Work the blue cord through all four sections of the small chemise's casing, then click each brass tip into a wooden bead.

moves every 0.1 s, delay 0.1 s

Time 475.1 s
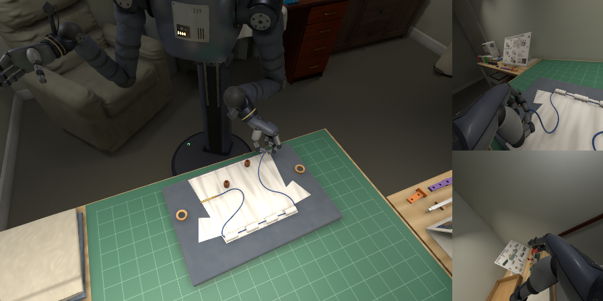C552 R361604389515519403402488483096t515488623i521606624m504606625r487607622l472604602e390669480 L531677382509586450404521519000t518463606i519446608m506455562r490457556l478459551e548670470

L486498503486491507500e484502509
L486498503487490507500e482502509
L484498504487490507500e482501508
L483499504487491507500
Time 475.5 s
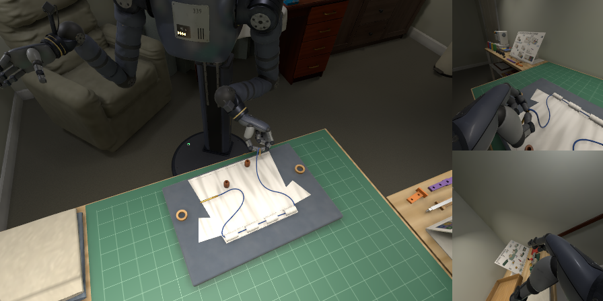C552 R361604389515519403402488483096t515488623i521606624m504606625r487607622l472604602e390669479 L524675383508575435401512501000t518463606i519446608m506455562r490457556l478459551e541671474

L482501504487491507500
L484503503489493506500
L488506502492495504500
L494509501496497503500
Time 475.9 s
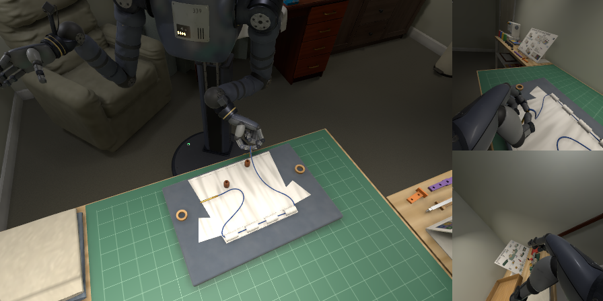C552 R361604389515519403402488483096t515488623i521606624m504606625r487607622l472604602e390669480 L517676384510564424401502488000t518463606i519446608m506455562r490457556l478459551e533671478

L498509500
L500506500
hold
hold
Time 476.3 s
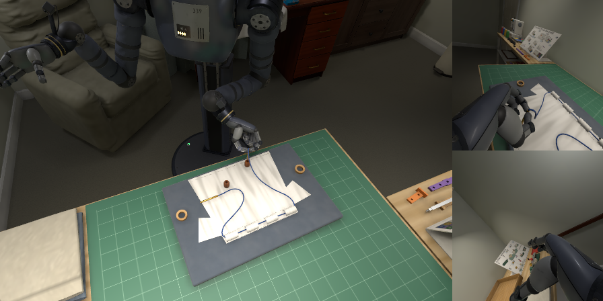C552 R361604389515519403402488482096t515488623i521606624m504606625r487607622l472604602e390669480 L516679384510562422401499486000t518463606i519446608m506455562r490457556l478459551e532671479

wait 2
L501501500499500500500t501493496i501507496m500500501r500500501
L501502500t501489494i502510493
L500503500
L500504500t501489494i502511493r500499499
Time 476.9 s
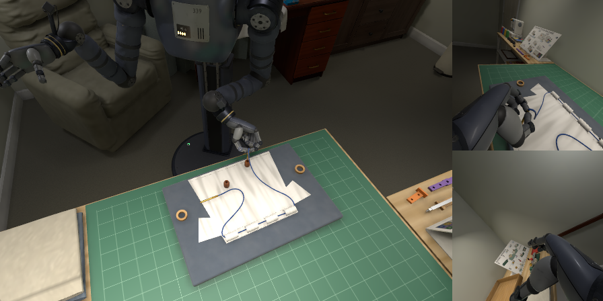C552 R361604389515519403402488482096t515488623i521606624m504606625r487607622l472604602e390669480 L516679384510562422401499486000t518462605i519447607m506455563r490457557l478459551e533671479

L500505501t502489495
L500505501m500500499
L500504500
L500504500
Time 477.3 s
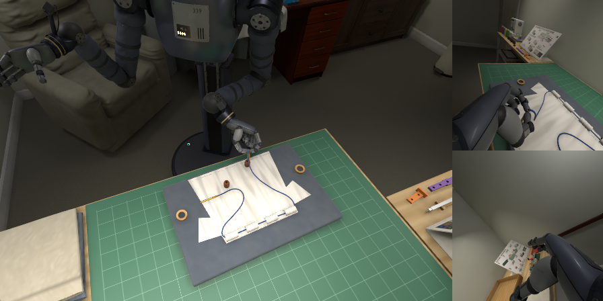C552 R361604389515519403402488482096t515488623i521606624m504606625r487607622l472604602e390669480 L516681384510561422401499486000t517461605i520447607m506455563r490457556l478459551e533671480

L500505500500500500500
L500506500
L500507500
L500509500
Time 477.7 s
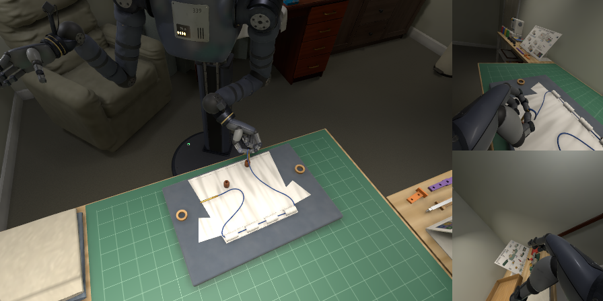C552 R361604389515519403402488483096t515488623i521606624m504606625r487607622l472604602e390669480 L516682384510561421401499486000t518461605i520447607m506455562r490457556l478459551e533671480

hold
hold
hold
hold
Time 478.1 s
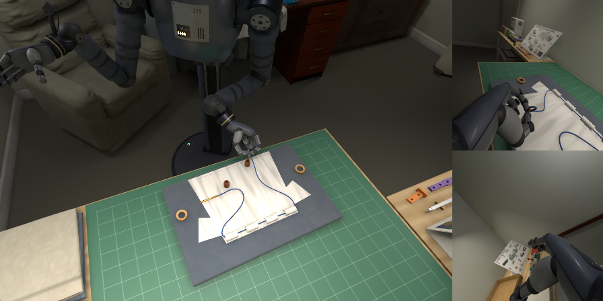C552 R361604389515519403402488482096t515488623i521606624m504606625r487607622l472604602e390669480 L516683384510561422401499486000t518461605i520447607m506455562r490457556l478459551e533671480

hold
hold
hold
hold
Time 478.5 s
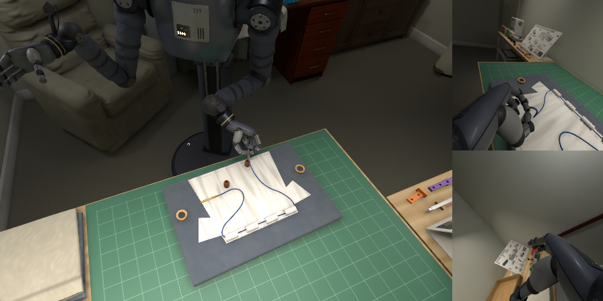C552 R361604389515519403402488482096t515488623i521606624m504606625r487607622l472604602e390669480 L516683384510561422401499486000t518461605i520447607m506455562r490457556l478459551e533671480

hold
hold
hold
hold
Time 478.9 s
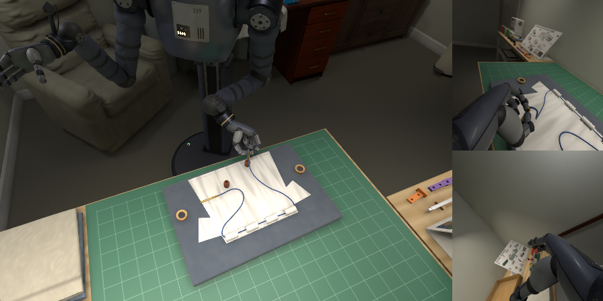C552 R361604389515519403402488482096t515488623i521606624m504606625r487607622l472604602e390669480 L516683384510561422401499486000t518461605i520447607m506455562r490457556l478459551e533671480

hold
L500500500
L500498500
L500498500499500501500e503501498
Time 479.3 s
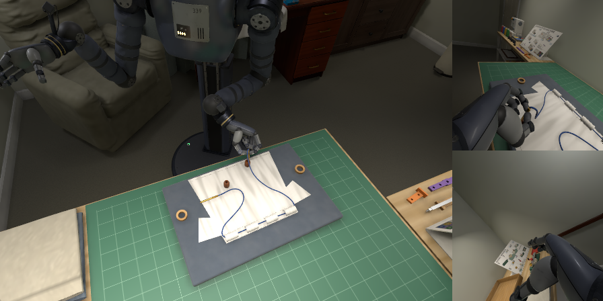C552 R361604389515519403402488482096t515488623i521606624m504606625r487607622l472604602e390669480 L516683384510561422401499486000t518461605i520447607m506455562r490457556l478459551e533671480

L499498500498500503500
L499499500497500504500
L500500500497500503500
L500500500
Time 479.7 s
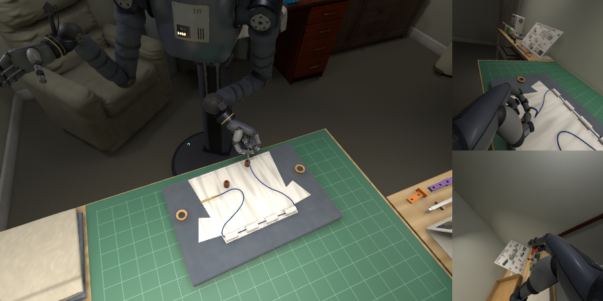C552 R361604389515519403402488482096t515488623i521606624m504606625r487607622l472604602e390669479 L516683384508560420401495486000t517461605i520447607m506455562r490457556l478459551e534671480

hold
hold
L500501500500500501500
L500503500500500502500
L500504500
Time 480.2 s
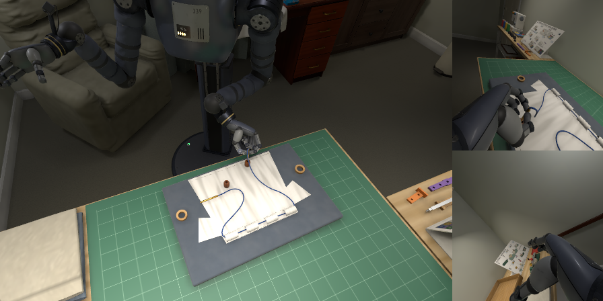C552 R361604389515519403402488482096t515488623i521606624m504606625r487607622l472604602e390669479 L516683384507559419401493487000t517461605i520447607m506455562r490457556l478459551e535671481

L500504500
L500504500
L500504500
L500504500
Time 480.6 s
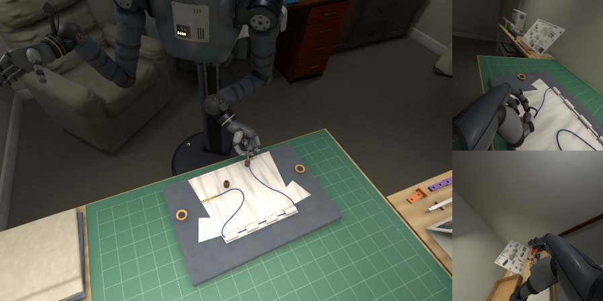C552 R361604389515519403402488482096t515488623i521606624m504606625r487607622l472604602e390669479 L516685384506559419401492487000t517461605i520447607m506455562r490457556l478459551e535670481

L501504500
L501505500
L500506500
hold
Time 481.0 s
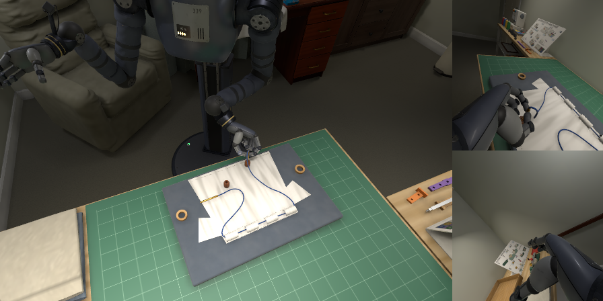C552 R361604389515519403402488482096t515488623i521606624m504606625r487607622l472604602e390669479 L516686384506559419401492487000t518461605i520447607m506455562r490457556l478459551e535670481

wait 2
L500502500t503484490i502516489
L500503500499500499500t503482489i503517488
L500503501
L499504501499500499500
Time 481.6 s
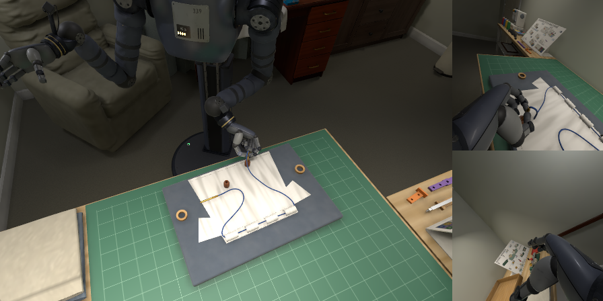C552 R361604389515519403402488482096t515488623i521606624m504606625r487607622l472604602e390669479 L516687384507558419401493487000t517461605i520447607m506455562r490457556l478459551e535670481

L499505501499500499500
L499506501499500499500
L499507501500500499500
L499508500
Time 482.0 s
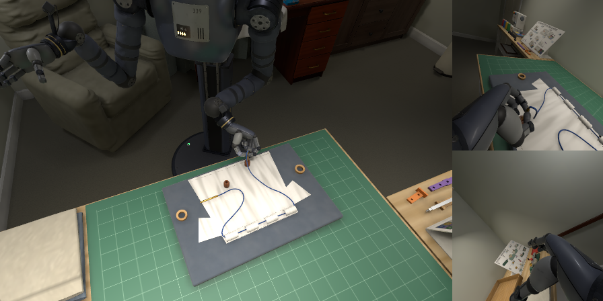C552 R361604389515519403402488483096t515488623i521606624m504606625r487607622l472604602e390669479 L516687384508556417401494486000t517461604i519447607m506455562r490457556l478459551e535670482

hold
hold
hold
L500508500
